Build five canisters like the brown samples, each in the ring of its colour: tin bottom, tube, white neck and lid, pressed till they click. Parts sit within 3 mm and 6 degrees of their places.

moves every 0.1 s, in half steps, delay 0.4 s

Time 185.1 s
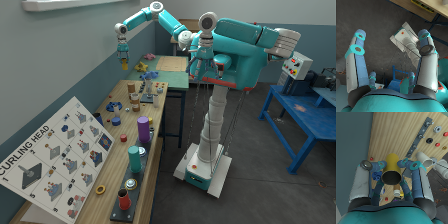C535 R421606566497600500586503450033t500477622i523500622m500523623r477500622e481529601 L539578440500600501414500550126t500573623i573500623m500427623r427500623e608539422

R552498412500468498500
R552496410498470500500
R552496410498470500500
R547496415500470498500
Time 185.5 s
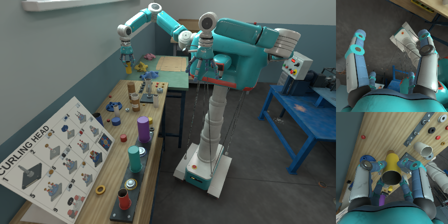C535 R433605543498600500597502474033t500477622i523500622m500523623r477500622e477531598 L539578440500600501414500550126t500573623i573500623m500427623r427500623e608539422

R544498425500472498500
R534498440498478500500
R526496457498484500500e480514465
R517496474500490500500e487508474
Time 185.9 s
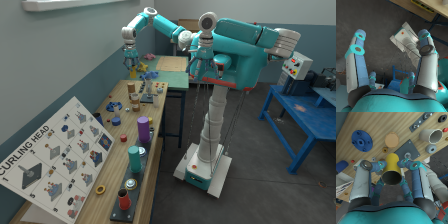C535 R444605524499600500600501497033t500477622i523500622m500523623r477500622e468537591 L539578440500600501414500550126t500573623i573500623m500427623r427500623e608539422

R507496489
R502500500
hold
hold
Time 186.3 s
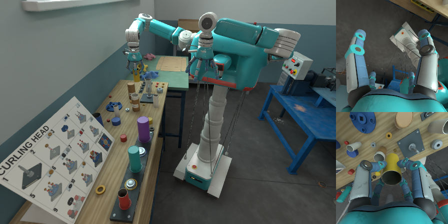C535 R451605511500600499599501513033t500477622i523500622m500523623r477500622e461544581 L539578440500600501414500550126t500573623i573500623m500427623r427500623e608539422

hold
hold
B505500505
Ri475499487m500475486r523499488 B515500514
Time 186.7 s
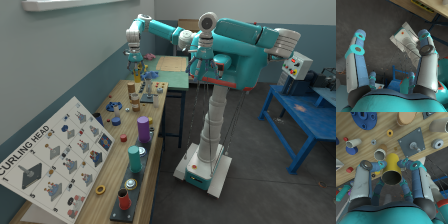C535 R452605508500600500599500516033t500477622i523500622m500523623r477500622e460545580 L539578440500600501414500550126t500573623i573500623m500427623r427500623e608539422

Ri475499487r523499488 B525501526
R497500490t500517491i475499487r523499488 B534501536
Ri475499487r523499488 L501500494 B542502545
Ri475499487r523499488 B550503552
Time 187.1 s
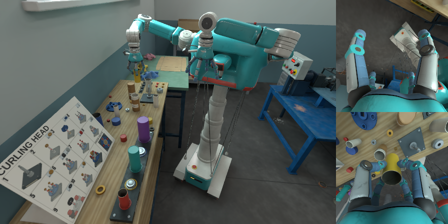C535 R452605508500600500599500516033t500477622i523500622m500523623r477500622e460545579 L539578440500600501414500550126t500573623i573500623m500427623r427500623e608539421

Ri475499487r523499489 B557505557
Rt500517492i475499487r523499488 B563506558
R502498496i475499487r523499488 B566506559
Ri475499487r523499488 B568507557
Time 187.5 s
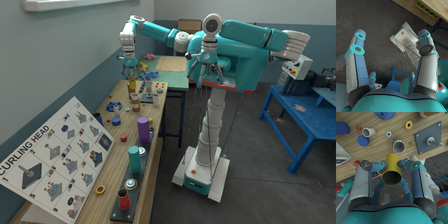C535 R447605482500600499597500525032t500477622i523500622m500523622r477500622e449545553 L540578422500600501409500542126t500573623i573500623m500427623r427500623e611539410

Ri475499487r523499489 B568509552
Ri475498487r523498489 B567510546
Ri475498487r524498489 B563511539
Ri475498487r524498489 B558512533
